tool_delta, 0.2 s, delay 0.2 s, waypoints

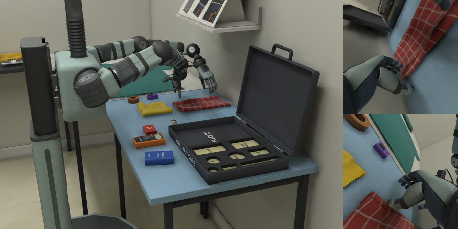R 15 636 1889, 14 98 12, -26 -8 96, 53, tips 13 7 105, 18 72 105, 3 72 105, -11 72 102. L 162 638 1942, 20 97 12, -45 -2 89, 52, tips 13 -7 105, 18 -72 105, 3 -72 105, -11 -72 102. Base. Camera 1484, -1 37 93, 100 2 0

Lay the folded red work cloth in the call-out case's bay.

R498497496507501501501t500500500i500500500m500500500r500500500 L507490494504503495501t500500500i500501500m500500500r500500500 B500500500
